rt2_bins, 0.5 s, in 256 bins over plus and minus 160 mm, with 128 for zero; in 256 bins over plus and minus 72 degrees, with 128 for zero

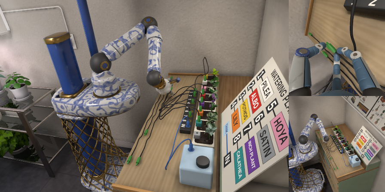R 383 159 49, 13 71 -69, -12 -68 -73, 24, tips 0 -41 148, 8 4 147, -8 5 148. Base. Camera 622 -910 661, -31 81 -50, 95 29 -11

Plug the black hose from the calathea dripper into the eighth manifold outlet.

0 128 128 128 128 128 128 230 128 138 128 128 128 128 128 128 128 128 128 128
